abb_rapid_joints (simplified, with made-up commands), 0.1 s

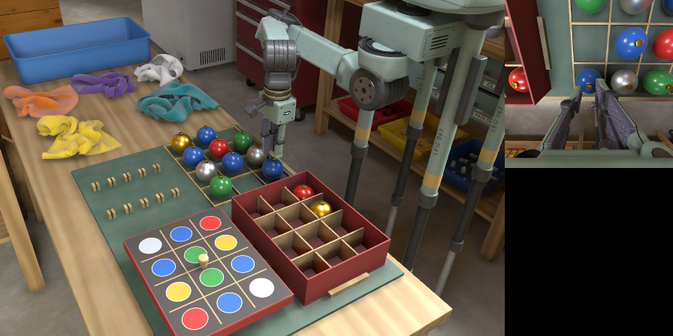R joints 84 95 -69 143 -70 98 61, 494 -57 99, 0 0 -100, 1 -100 0, 22. Torso joints 577. Base. Camera 1076 775 751, -43 -69 -58, -86 52 2
MoveAbsJ [84.1,95.4,-69.0,143.0,-69.7,98.1,60.7], v10, fine, tool0;
g_MoveTo 22.5;
Set_torso [577.2];
Set_base [0.0,0.0,0.0];

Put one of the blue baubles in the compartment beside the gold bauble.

MoveAbsJ [84.1,95.0,-70.2,143.4,-70.9,97.7,60.9], v50, fine, tool0;
